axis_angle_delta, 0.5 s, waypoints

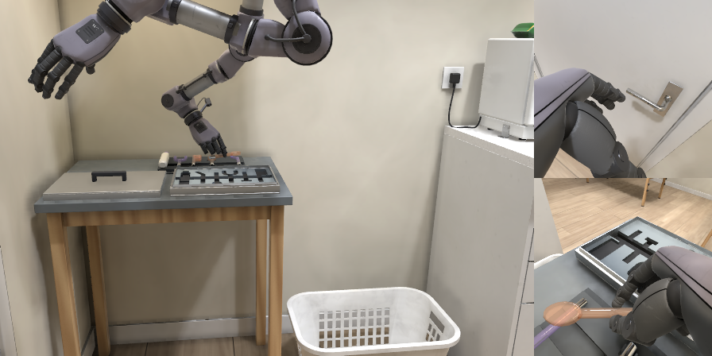R 193 -389 61, -34 -31 -89, -56 83 -8, 0, tips 15 35 124, 21 57 125, 5 45 65, -12 42 57, -27 39 52. L 370 293 370, 50 -43 -75, -49 -86 16, 96, tips 15 12 123, 26 -105 124, 5 -106 125, -16 -106 122, -40 -102 103. Base. Camera -90 1201 439, 8 -96 -28, -100 -8 1

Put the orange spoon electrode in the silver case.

right position: -0.3 5.3 0.0; rotation: 0.01 0.00 -1.00 45.3; gripper: 0.0; thumb: 0.1 0.6 -0.1; index: 0.0 -0.6 -0.2; middle: 0.0 0.0 0.0; ring: 0.0 -0.1 0.1; little: 0.0 0.0 0.0
left position: 0.0 0.0 0.0; thumb: 0.0 0.0 0.0; index: 0.0 0.0 0.0; middle: 0.0 0.0 0.0
base: 0.0 0.0 0.0
